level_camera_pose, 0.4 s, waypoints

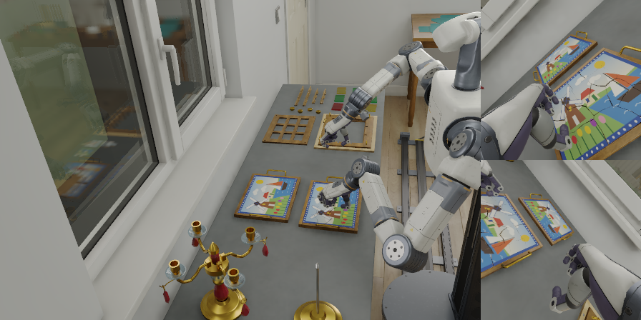R 297 1003 1650, 0 100 0, -99 0 -13, 33, tips 15 14 109, 15 80 110, 7 44 74, -10 40 66, -21 39 59. L 241 1071 1339, 0 100 2, 92 1 -38, 29, tips 16 -17 107, 16 -77 107, 6 -43 74, -10 -42 64, -22 -39 58. Base. Camera 1126, -5 53 85, 100 9 0
R574751662500600500401500487033t500500500i500500500m500500500r500500500l500500500 L560768585500600502592501462029t500500500i500500500m500500500r500500500l500500500 B500500500

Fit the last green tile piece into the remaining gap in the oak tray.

Rm500501500 L547756560500600501582500442029t499500500r500501502l501500502
